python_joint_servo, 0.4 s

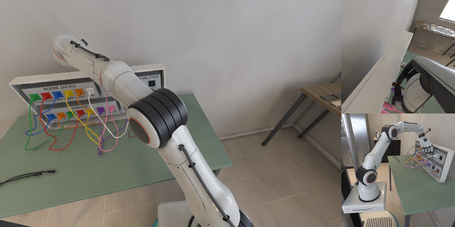R joints -43 34 57 -69 110 97, 658 360 228, 33 21 -92, 14 -98 -17, 0, tips 24 52 154, 26 83 156, 9 64 89, -14 61 79, -32 60 72. Torso joints 390. Base. Camera 23 150 660, 71 -7 -70, -10 -100 0
arm.servo_j([-0.742, 0.591, 0.995, -1.202, 1.925, 1.698])
arm.gripper.move(0.000)
arm.move_thumb(0.024, 0.052, 0.154)
arm.move_index(0.026, 0.083, 0.156)
arm.move_middle(0.009, 0.064, 0.089)
arm.move_ring(-0.014, 0.061, 0.079)
arm.move_little(-0.032, 0.060, 0.072)
torso.move(0.390)
base.move(0.000, 0.000, 0.000)

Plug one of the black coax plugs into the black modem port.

arm.servo_j([-0.742, 0.589, 0.998, -1.202, 1.924, 1.699])
arm.gripper.move(0.006)
arm.move_thumb(0.024, 0.046, 0.154)
arm.move_index(0.025, 0.087, 0.156)
arm.move_middle(0.009, 0.061, 0.103)
arm.move_ring(-0.014, 0.057, 0.088)
arm.move_little(-0.030, 0.057, 0.080)
